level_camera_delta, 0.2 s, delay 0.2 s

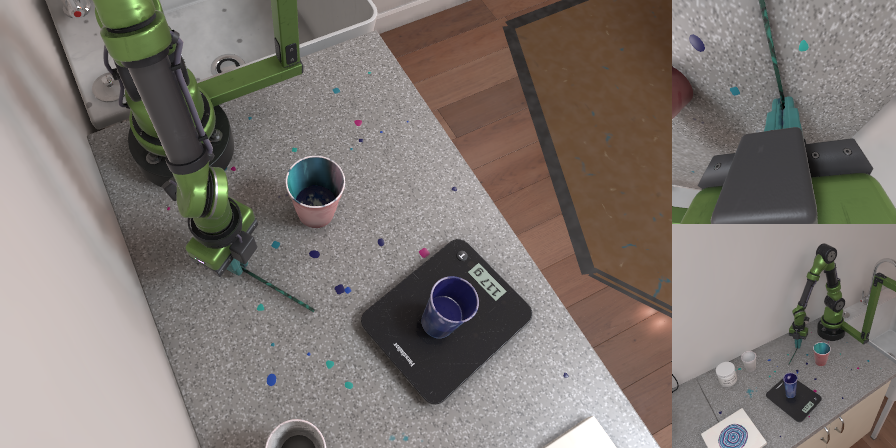R -135 804 304, 4 100 -3, -51 0 -86, 5. Camera 829, 2 91 42, 100 -2 0

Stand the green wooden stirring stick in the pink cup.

R500481500500500500502
